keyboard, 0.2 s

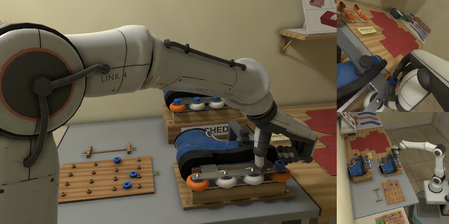R 259 422 616, 2 100 0, 91 -2 40, 15, tips 25 43 154, 24 97 159, 9 62 105, -14 57 94, -30 56 85. Base. Camera 516, -2 38 93, 100 5 0

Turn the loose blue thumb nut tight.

> d17 s3 x2
